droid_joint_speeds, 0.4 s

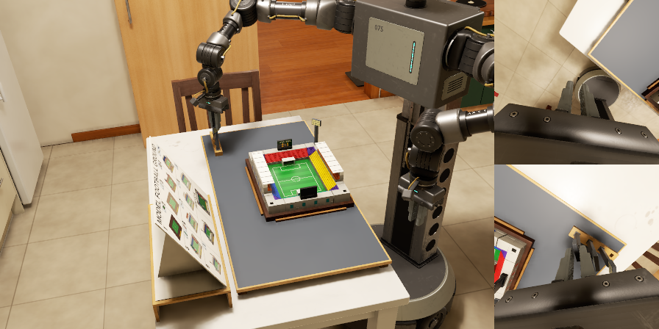R joints 99 52 -126 84 -62 8 -79, 525 -485 163, 0 0 -100, 36 -93 0, 13. L joints 102 55 -122 125 -67 -7 -22, 401 359 186, 0 0 -100, 1 -100 0, 15. Torso joints 796. Base. Camera 1333 978 1090, -45 -70 -56, -82 57 -6

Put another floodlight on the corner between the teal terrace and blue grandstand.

[-0.05, -0.01, 0.00, -0.01, 0.04, -0.04, 0.01, 0.88, 0.00, 0.00, 0.00, 0.00, 0.00, 0.00, 0.00, 0.87, 0.000, 0.000, 0.000, 0.000]
